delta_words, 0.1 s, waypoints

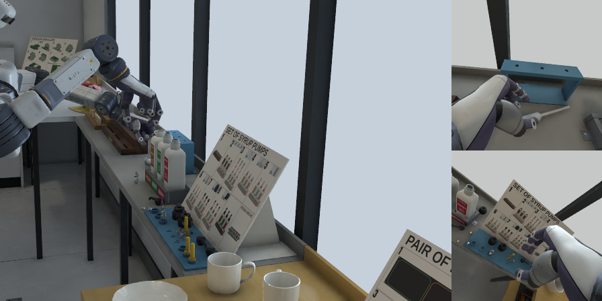R -215 346 1593, 1 100 0, 93 -1 37, 38, tips 15 21 125, 23 73 125, 7 73 125, -10 40 66, -21 39 59. L -271 564 2269, 42 75 -51, -77 0 -64, 20, tips 15 -22 125, 16 -71 126, 6 -44 74, -10 -40 66, -21 -39 60. Base. Camera 659, 1 25 97, 100 -4 0

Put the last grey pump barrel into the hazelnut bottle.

R right 1 down 1 away 1 open 1t500500500i500500500m500500500r500500500l500500500 L left 3 down 22 away 10 ccw 2 open 1t500500500i500500500m499500499r500500499l500500500
